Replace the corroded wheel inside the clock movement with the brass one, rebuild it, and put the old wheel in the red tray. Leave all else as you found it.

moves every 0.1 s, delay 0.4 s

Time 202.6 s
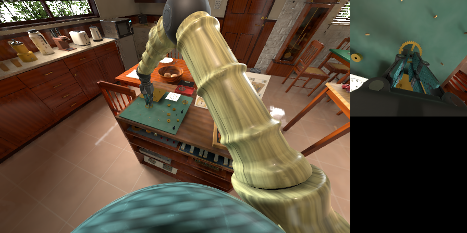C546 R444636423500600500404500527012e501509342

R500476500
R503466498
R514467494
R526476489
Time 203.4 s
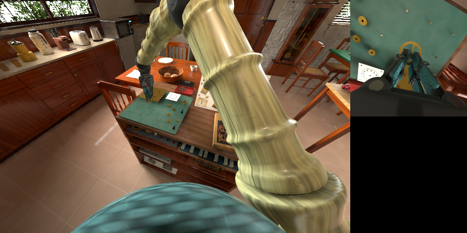C546 R449620421500600501404499527012e505500337

R551493479e534477487
R551493479e533478486
R550492479499500499500e533480485
R550492479
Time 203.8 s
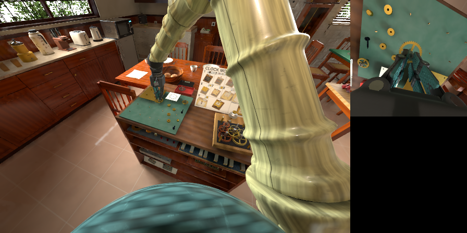C546 R469615414499600501404499527012e517487332

R551493479
R551493479
R551492479
R551492479
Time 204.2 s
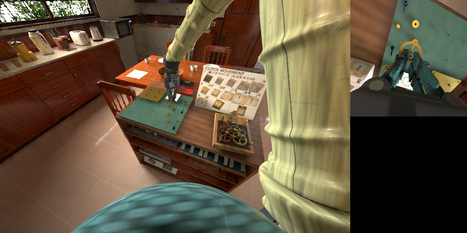C546 R491612405500600501404499527012e533477325

R551493480
R550493480e536489480
R550492480
R551492480
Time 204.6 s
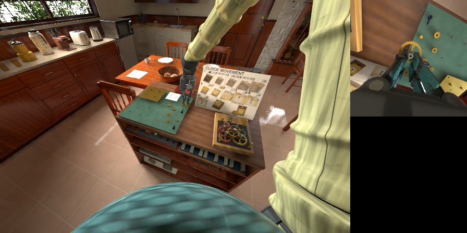C546 R514609396500600500404500527012e547470317

R552493479
R551493479
R551492480
R551492480e534496474
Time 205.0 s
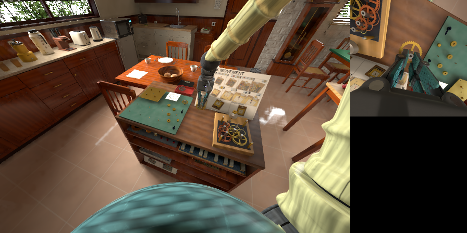C546 R536606387500600500404499527012e563464308

R551493480e535497474
R550493480e530498473
R545493483e525499475
R539495485e520500479
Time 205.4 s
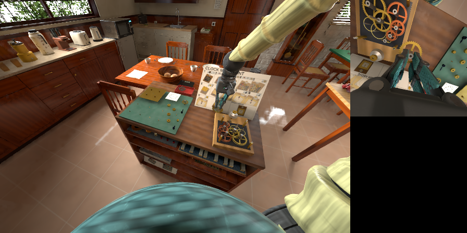C546 R558603378500600500404499527012e578461297

R531501488e514501488
R522510492e509503498
R512524496e504507513
R505536499e500510526
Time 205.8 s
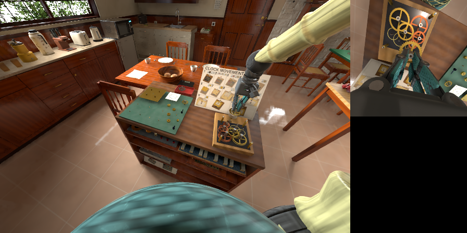C546 R579601370499600500404499527012e593461285

R501536500500500500500e498510528
R500528500e498509522
R500514499
hold
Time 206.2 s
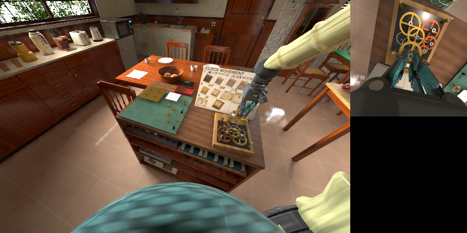C546 R587608367500600500404500527012e598462284

hold
hold
hold
hold
